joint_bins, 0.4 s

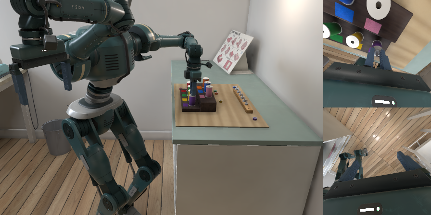R joints 122 -11 85 94 57 98 92, 340 -486 338, 0 0 -100, 0 -100 0, 110. L joints 66 78 -70 134 -96 91 -81, 318 294 96, 0 0 -100, 70 -71 0, 17. Torso joints 374. Base. Camera 934 -822 568, -54 74 -40, 81 59 0

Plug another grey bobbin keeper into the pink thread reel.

128 128 128 128 128 128 128 255 129 128 129 128 130 129 128 68 128 128 128 128
